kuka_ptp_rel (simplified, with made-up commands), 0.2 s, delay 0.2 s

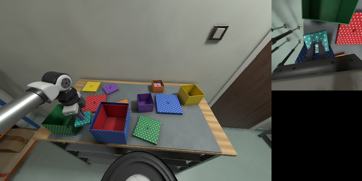R joints -113 107 82 122 72 88 -120, 496 303 152, -1 1 -100, 94 34 -1, 12. Torso joints 612. Base. Camera 252 6 588, 72 6 -69, 8 -100 0

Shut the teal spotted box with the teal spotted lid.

PTP_REL {A1 4.47, A2 1.63, A3 -2.42, A4 -1.20, A5 -2.45, A6 1.45, A7 2.42}
GRIP(0.1)
